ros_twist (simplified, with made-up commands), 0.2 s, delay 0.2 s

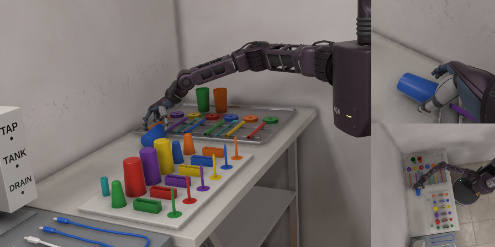R 552 -527 50, 25 29 -92, 76 -65 0, 70, tips 13 -2 105, 20 81 106, 5 81 105, -8 34 52, -18 33 48. Base. Camera 734 1110 555, -17 -94 -29, -98 20 -9

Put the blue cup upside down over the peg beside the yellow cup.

twist: {linear: {x: 0.023, y: 0.022, z: 0.002}, angular: {x: -0.53, y: 0.43, z: 0.00}}
gripper: {position: 0.071}
thumb: {thumb_x: 0.000, thumb_y: 0.000, thumb_z: 0.000}
index: {index_x: 0.000, index_y: 0.000, index_z: 0.000}
middle: {middle_x: 0.000, middle_y: 0.000, middle_z: 0.000}
ring: {ring_x: 0.000, ring_y: -0.001, ring_z: 0.005}
little: {little_x: 0.000, little_y: 0.000, little_z: 0.000}
cmd_vel: {linear: {x: 0.000, y: 0.000}, angular: {z: 0.00}}
